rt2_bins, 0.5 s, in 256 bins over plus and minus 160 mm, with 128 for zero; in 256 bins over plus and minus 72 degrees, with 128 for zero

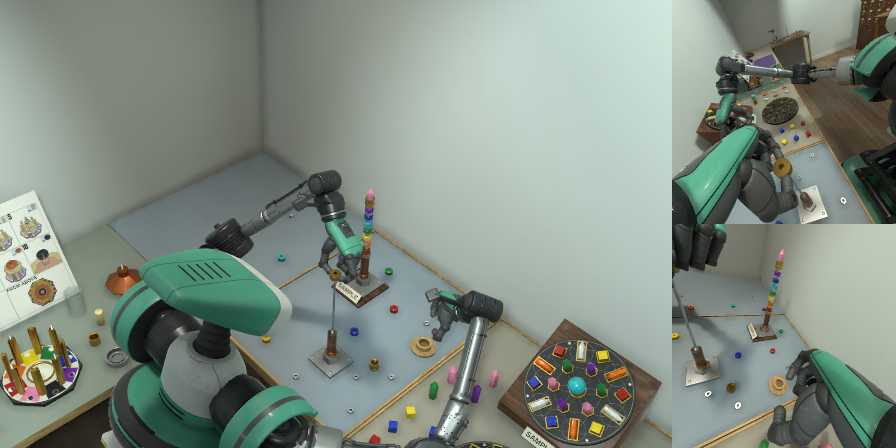R 585 -194 966, -22 22 -95, 70 71 0, 24, tips 17 20 106, 17 74 108, 6 44 74, -10 40 66, -21 40 59. L 456 5 1052, -32 -4 -95, -11 99 0, 12, tips 17 -28 106, 17 -65 108, 6 -45 67, -10 -41 59, -21 -41 53. Base. Camera -414 -885 2257, 54 55 -64, 74 -68 4

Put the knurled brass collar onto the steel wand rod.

0 128 128 128 128 128 128 190 128 128 128 128 128 128 128 128 128 128 128 128 128 128 128 128 128 122 128 128 128 235 128 128 128 128 128 128 128 128 128 128 128 128 128 128 128 128 128 128
